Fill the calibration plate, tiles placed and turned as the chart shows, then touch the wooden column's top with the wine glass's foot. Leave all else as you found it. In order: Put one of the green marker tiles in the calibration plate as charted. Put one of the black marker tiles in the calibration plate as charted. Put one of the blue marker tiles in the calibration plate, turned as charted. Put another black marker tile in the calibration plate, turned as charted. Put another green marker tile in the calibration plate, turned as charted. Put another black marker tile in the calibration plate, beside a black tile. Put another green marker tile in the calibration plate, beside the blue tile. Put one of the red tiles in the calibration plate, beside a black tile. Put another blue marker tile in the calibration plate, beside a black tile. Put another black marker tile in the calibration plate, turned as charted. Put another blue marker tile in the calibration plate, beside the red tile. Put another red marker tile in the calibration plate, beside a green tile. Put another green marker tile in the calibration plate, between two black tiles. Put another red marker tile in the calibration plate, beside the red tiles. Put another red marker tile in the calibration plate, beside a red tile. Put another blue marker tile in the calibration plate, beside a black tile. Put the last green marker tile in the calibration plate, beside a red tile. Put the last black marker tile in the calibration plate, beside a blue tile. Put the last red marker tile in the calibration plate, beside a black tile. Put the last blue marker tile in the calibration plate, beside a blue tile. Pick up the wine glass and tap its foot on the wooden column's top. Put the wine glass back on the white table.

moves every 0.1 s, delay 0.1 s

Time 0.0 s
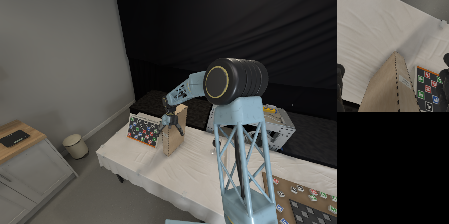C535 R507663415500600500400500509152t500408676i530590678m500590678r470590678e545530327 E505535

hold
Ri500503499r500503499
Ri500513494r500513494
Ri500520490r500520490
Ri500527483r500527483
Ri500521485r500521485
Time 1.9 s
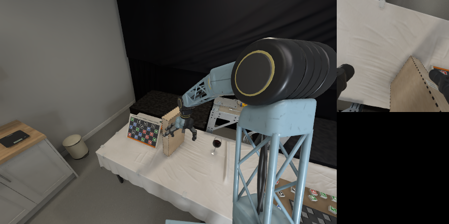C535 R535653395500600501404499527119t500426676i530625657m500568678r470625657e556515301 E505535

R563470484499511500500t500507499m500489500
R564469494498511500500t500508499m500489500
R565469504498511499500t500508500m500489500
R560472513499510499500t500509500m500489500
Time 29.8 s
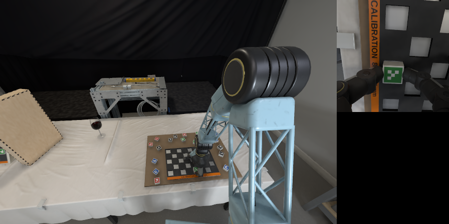C535 R550697362500600502491498600028t500474675i530595677m500525677r470595677e551521315 E505535

hold
R500502500
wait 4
R500500500500500500500
hold
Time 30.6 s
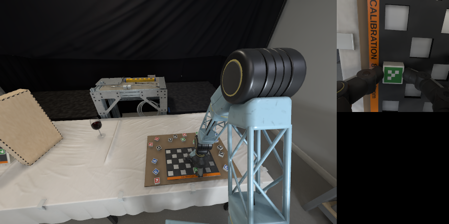C535 R550698363500600502491498600027t500474675i530595677m500525677r470595677e550522316 E505535

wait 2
Rt500515495m500476491
Rt500507498m500488496
Rt500499500m500499500
Rm500501500
Rt500499500
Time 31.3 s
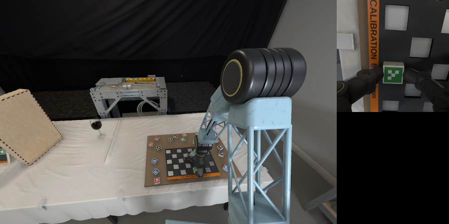C535 R550697363500600502491498600030t500473675i530595677m500526678r470595677e550522316 E505535

Rt500499500
hold
R500495500t500496500m500503500
R500486500t500496500
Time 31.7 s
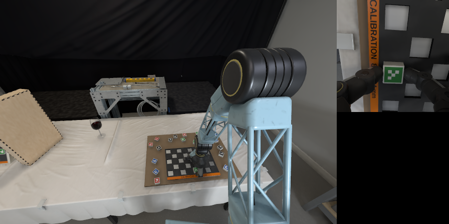C535 R550697362500600502491498600032t500472675i530595677m500527678r470595677e550522316 E505535

R497479508500496500500
R492477521500489500500t500498500i500515492m500502500r500514492
R485483537500479500500t500498500i500522487r500520488
R480489551500471500500i500522486r500520487
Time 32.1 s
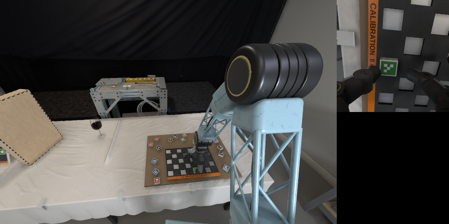C535 R549691366500600502484498599039t500468675i530598675m500530678r470598675e551519311 E505535

R477495558499467500500t500499501i500514490r500515490
R476499561499466500500i500509493r500510492
R476501561500466500500i500505495r500507494
R477500560501466500500i500503497
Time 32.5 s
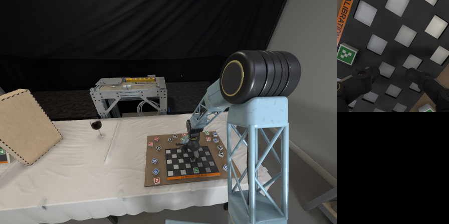C535 R541688387500600501445499583041t500467676i530621660m500531678r470620661e552525320 E505535

R476500560501466500500i500503497
R476500560501466500500
R476501561500466500500
R476500561500466500500i500505496
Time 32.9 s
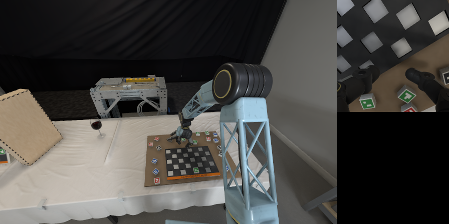C535 R530688415500600500410500543041t500467676i530621660m500531678r470624657e554538339 E505535

R478503557501468501500
R480507550501471501500i500503497
R484510540501477500500
R488510530501483500500
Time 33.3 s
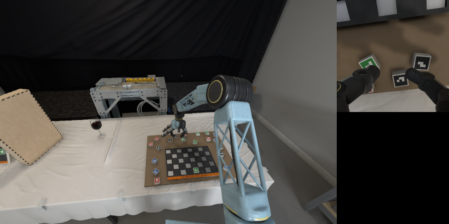C535 R523689435500600499400500505041t500467676i530625657m500531678r470624657e556549349 E505535

R493507518501490500500
R498504507
hold
hold
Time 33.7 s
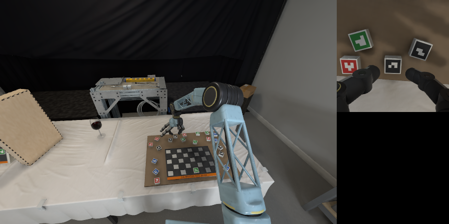C535 R520692443500600499401500488041t500467676i530625656m500531678r470624657e555557355 E505535

hold
hold
R500501500
R501508501501499500500
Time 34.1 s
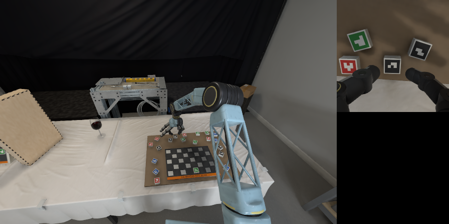C535 R520692443500600500401500488041t500467676i530625656m500531678r470624657e555557355 E505535

R501515502500498500500
R501519502
R501517501t500502500m500498500
R500511500t500506500m500495500
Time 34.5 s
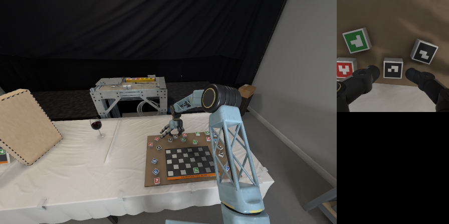C535 R520698444500600500401500487041t500467676i530625656m500531678r470624657e555561358 E505535

R500506500
R500503500t500506500m500495500
Rt500506500m500495500
Rt500503499i500499501m500495499
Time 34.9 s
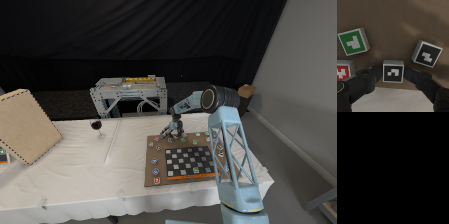C535 R520700444500600500401500487031t500472676i530625656m500527678r470624657e555562358 E505535

Rt500509497i500494505m500485495r500496504
R500501500t500515494i500493506m500476490r500493506
Rt500517494i500493506m500474490r500492506
Rt500518494i500492506m500473490r500492506
Rt500517494i500492506m500474490r500492506
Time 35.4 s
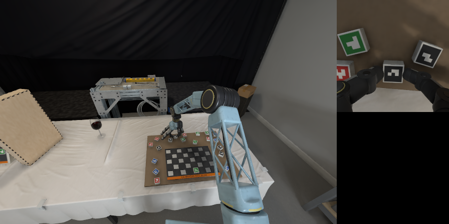C535 R520700444500600500401500487028t500474676i530618663m500525677r470616663e555562358 E505535

R500498500i500492506r500492505
R500490500i500492505r500492505
R500481498i500492505r500492505
R500474486i500492505r500492505
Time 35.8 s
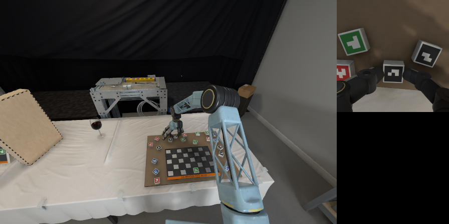C535 R520699444500600500401500487028t500474676i530609669m500525677r470608669e555561358 E505535

R500474472i500492504r500492505
R499481454500501500500i500495503r500493504
R498490443500502500500
R498497436499502500500i500497501r500498501
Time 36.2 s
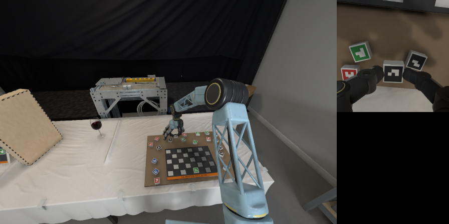C535 R519689431500600501401500487028t500474676i530600674m500525677r470598675e556546346 E505535

R498498435i500498500
R498500435499501500500
R498500436499502500500i500497501r500499500
R498500436
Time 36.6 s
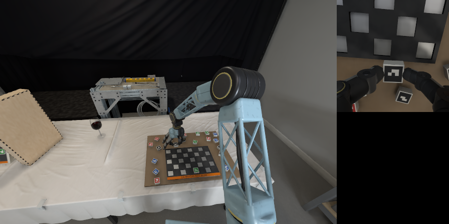C535 R518689405500600501401500489028t500474676i530597675m500525677r470597676e554534333 E505535

R498500437498502500500
R498501442r500499500
R498503450499501500500
R499504462499501500500
